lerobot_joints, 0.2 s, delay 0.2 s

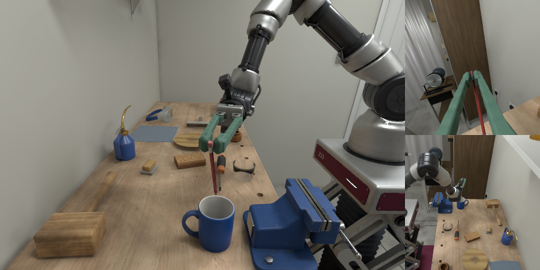R joints 20 44 30 121 102 64 12, 546 277 269, 28 96 -3, 96 -28 0, 6. Torso joints 271. Camera 563 606 413, 0 -93 -37, -100 -1 2
{"j1.pos": 19.7, "j2.pos": 43.9, "j3.pos": 29.6, "j4.pos": 121.0, "j5.pos": 102.1, "j6.pos": 64.1, "j7.pos": 12.4, "grip.pos": 6, "t1.pos": 271.2}

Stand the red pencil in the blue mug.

{"j1.pos": 20.0, "j2.pos": 45.8, "j3.pos": 29.0, "j4.pos": 121.0, "j5.pos": 101.5, "j6.pos": 64.7, "j7.pos": 11.1, "grip.pos": 7, "t1.pos": 271.2}
